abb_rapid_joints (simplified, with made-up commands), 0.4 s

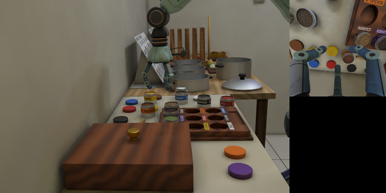R joints 1 23 95 1 51 -77, 496 -9 107, 0 1 -100, 25 97 1, 67, tips 0 -42 146, 36 20 146, -37 21 146. Torso joints 193. Base. Camera 299 1046 367, 23 -93 -27, -97 -23 -6
MoveAbsJ [1.2,23.5,95.0,0.7,50.7,-77.0], v10, fine, tool0;
g_MoveTo 67.3;
Set_thumb [0.0,-41.7,146.3];
Set_index [35.8,20.5,146.0];
Set_middle [-36.5,20.8,146.1];
Set_torso [193.4];
Set_base [0.0,0.0,0.0];

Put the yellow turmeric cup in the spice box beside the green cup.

MoveAbsJ [8.8,31.6,80.9,2.0,56.7,-85.1], v300, fine, tool0;
g_MoveTo 67.5;
Set_thumb [0.0,-42.0,146.3];
Set_index [36.1,20.6,146.1];
Set_middle [-36.9,20.9,146.2];
Set_base [-0.2,-0.1,0.0];
